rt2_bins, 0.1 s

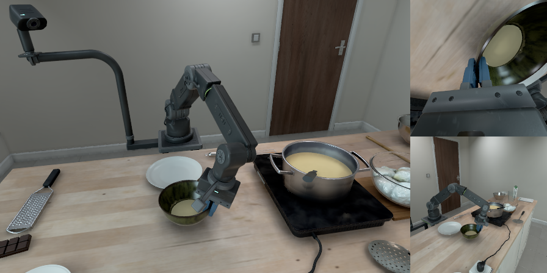R 526 46 58, -14 -25 -96, -48 -83 29, 7. Camera 1042 -46 546, -88 14 -46, 17 99 -2

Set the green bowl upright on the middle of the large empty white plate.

0 121 127 135 128 128 128 255
